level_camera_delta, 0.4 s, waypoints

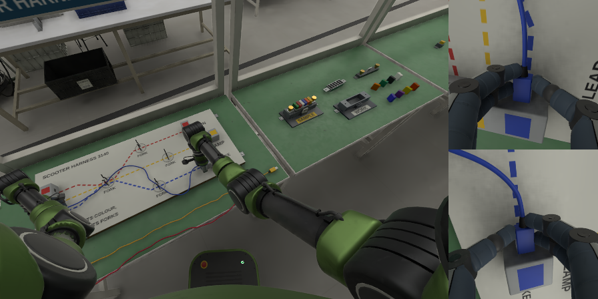R -117 844 452, -13 97 19, -47 -23 85, 11, tips 0 -15 144, 12 10 146, -12 17 146. L -708 843 230, -10 98 17, 42 20 -88, 11, tips 0 16 144, 12 -10 147, -12 -16 147. Base. Camera 901, 0 84 54, 100 0 0

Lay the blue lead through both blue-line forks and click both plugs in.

R499498501501500500523t500489502i500515501m500508500 L500498500501500500524t500511501i500484499m500491500 B500500500
